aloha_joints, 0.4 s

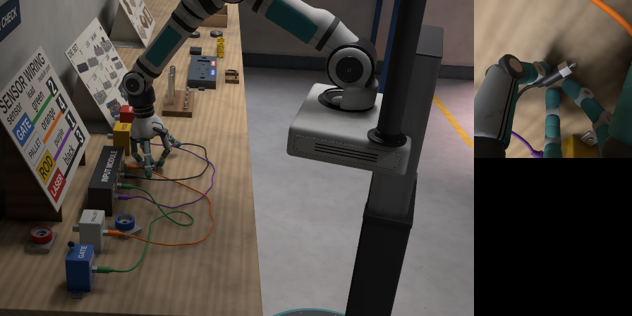R joints -1 56 89 0 47 2, 588 16 17, -20 0 -98, 98 -1 -20, 21, tips 0 -19 146, 113 -37 129, 11 15 146, -11 15 146, -109 -35 133. Torso joints 790. Base. Camera -67 1551 902, 23 -86 -46, -96 -29 7
[-0.026, 0.974, 1.557, 0.008, 0.813, 0.031, 0.14, 0.000, -0.019, 0.146, 0.113, -0.037, 0.129, 0.011, 0.015, 0.146, -0.011, 0.015, 0.146, -0.109, -0.035, 0.133, 0.790, 0.000, 0.000, 0.000]

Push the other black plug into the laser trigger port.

[-0.026, 0.980, 1.555, 0.008, 0.814, 0.030, 0.07, 0.000, -0.014, 0.146, 0.112, -0.037, 0.129, 0.008, 0.010, 0.147, -0.007, 0.010, 0.147, -0.113, -0.037, 0.128, 0.789, 0.000, 0.000, 0.000]
